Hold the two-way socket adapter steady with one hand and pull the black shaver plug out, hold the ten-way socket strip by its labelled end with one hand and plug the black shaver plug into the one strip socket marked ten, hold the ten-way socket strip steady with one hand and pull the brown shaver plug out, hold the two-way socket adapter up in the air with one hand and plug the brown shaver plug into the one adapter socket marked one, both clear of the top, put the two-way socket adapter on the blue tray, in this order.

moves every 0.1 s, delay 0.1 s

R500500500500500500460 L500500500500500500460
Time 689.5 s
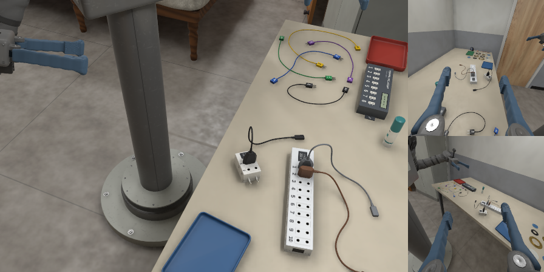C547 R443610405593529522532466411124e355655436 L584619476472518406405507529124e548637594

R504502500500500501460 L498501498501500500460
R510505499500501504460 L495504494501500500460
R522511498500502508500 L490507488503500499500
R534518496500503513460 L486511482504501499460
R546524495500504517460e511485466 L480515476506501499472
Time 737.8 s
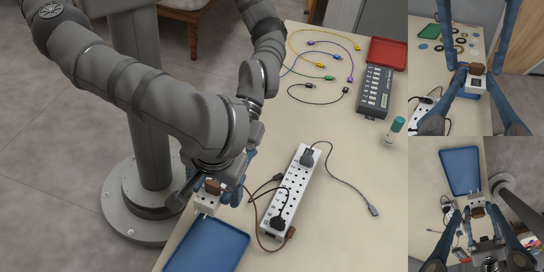C547 R506650355503596529411489544076e442587392 L504659357462553424411500545044e546647485

R470460487e471482486 L502502495
R453465487e447489477 L504504489499500500500
R444473489 L507510480498500501500
R444479492 L508517472497500501500
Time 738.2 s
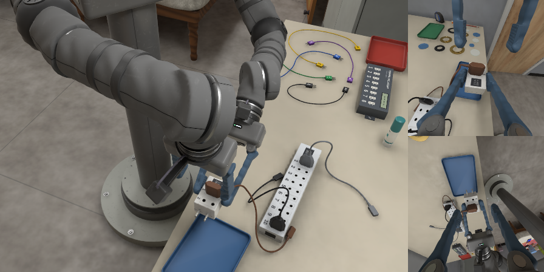C547 R499639352503596529411490544076e434583389 L505660356462553424411500545044e546647484

R455485495 L506529469497499501500
R467491497 L501538470
R481495499 L496543477498499500500
R491498500 L493542484
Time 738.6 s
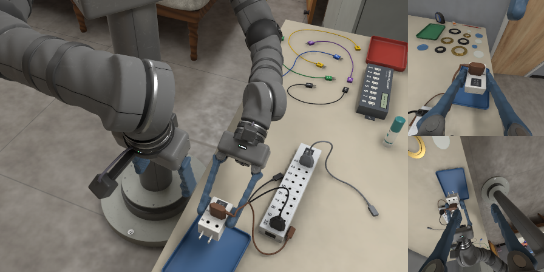C547 R483633349504596529411490544076e416581383 L506668347461550423411500545044e541646479

L493534491
L494525494
L496514497
R500500500
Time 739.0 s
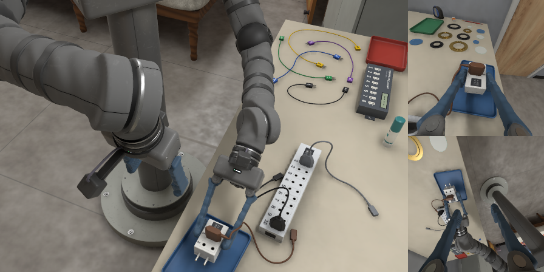C547 R481633349503596529411489544076e414581383 L504679342461549422411500545044e535647476

L499503500
L500501500
hold
hold
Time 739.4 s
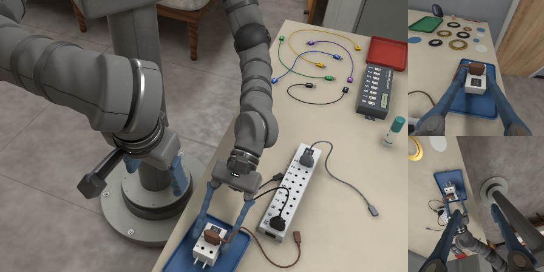C547 R481633349503595530411489544076e414581383 L504681342462550422410501545044e534647476

hold
L498506498501500500500
L496513496
L495517496502500499500
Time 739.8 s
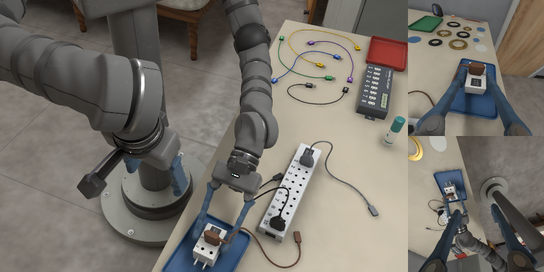C547 R481633349503596529411489544076e414581383 L503682342461550422411500545044e534647476

L497517497
L498511499
hold
L500503500
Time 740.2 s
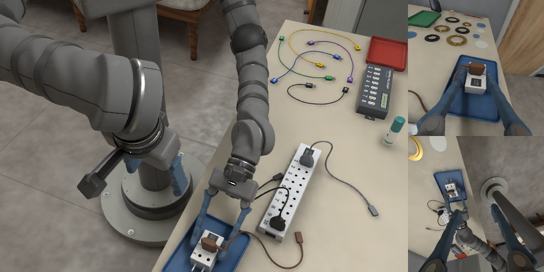C547 R481633349503596529411489544076e414581383 L502687341462551423411500545044e531647474

hold
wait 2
L500502500501500500516
hold
hold
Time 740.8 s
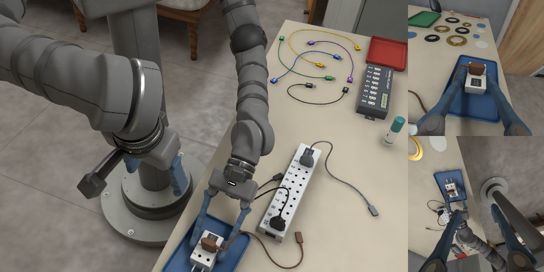C547 R481633349503596529411489544076e414581383 L502687341462551423410501545044e531647474

hold
hold
hold
L502498503
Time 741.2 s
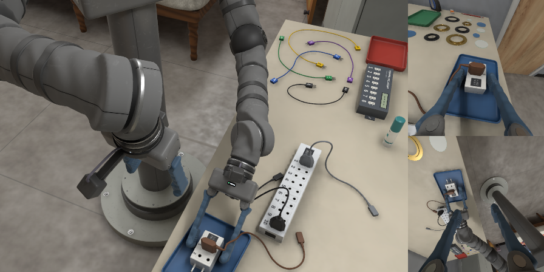C547 R481633349503596529411489544076e414581383 L502687341462551423410500545060e531647474

L504496508
L508492516e511511517
L512488525
L516483532
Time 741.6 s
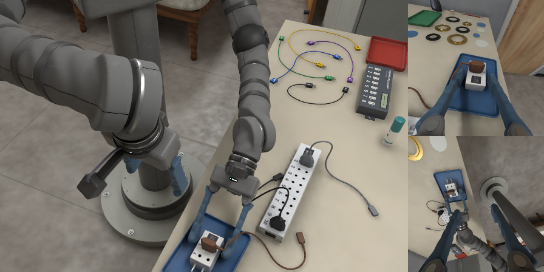C547 R481633349503595530411489544076e414581383 L504686344462551423410500544060e533648476

L518480536
L519475539
L519468541
L519464542
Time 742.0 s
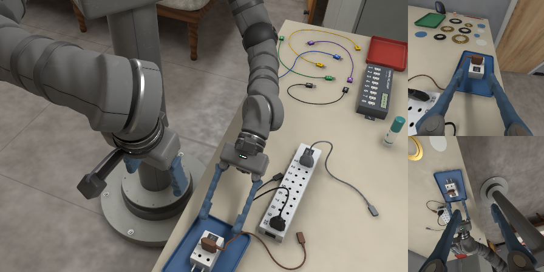C547 R481633349503595530411489544076e414581383 L510679355463552423410501544060e541652486

L518463539
L515469533
L512476524
L507484516
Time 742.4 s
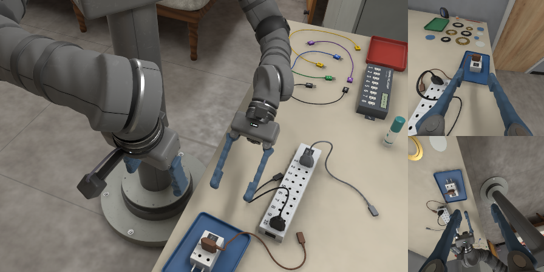C547 R481633349503595530411489544076e414581383 L515668367463551423410501544060e551652497

hold
hold
hold
hold
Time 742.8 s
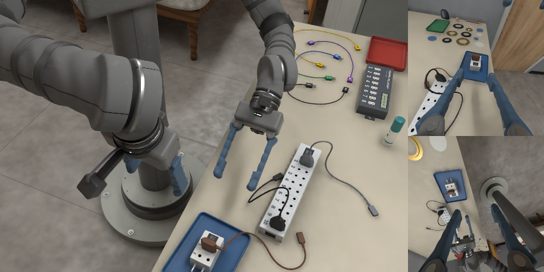C547 R481633349503595530411489544076e414581383 L516665370462551423410500545060e554651500

L501500500
hold
hold
hold
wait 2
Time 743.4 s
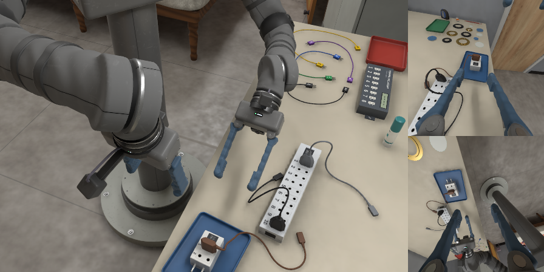C547 R481633349503596529411489544076e414581383 L517665370462551423410500545060e554651500

hold
hold
hold
hold
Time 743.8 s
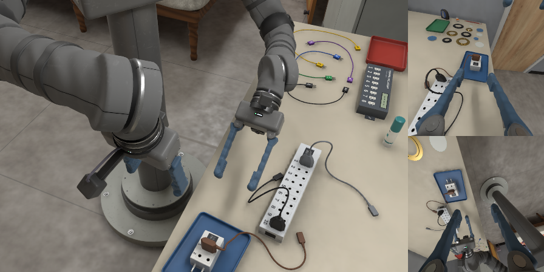C547 R481633349503596529411489544076e414581383 L517665370462551423410500545060e554651500

done
